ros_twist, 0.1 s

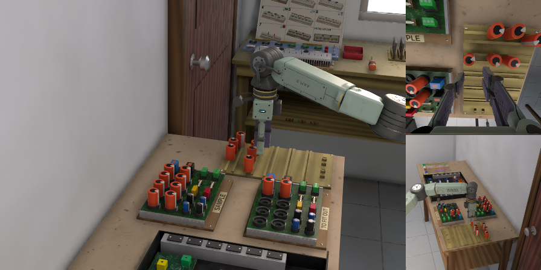R 746 -285 87, -1 0 -100, -60 -80 0, 38. Base. Camera 1545 939 809, -40 -81 -43, -90 44 3

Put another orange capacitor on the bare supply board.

twist: {linear: {x: -0.039, y: -0.266, z: -0.019}, angular: {x: -0.03, y: -0.02, z: 0.31}}
gripper: {position: 0.038}
cmd_vel: {linear: {x: 0.000, y: 0.000}, angular: {z: 0.00}}
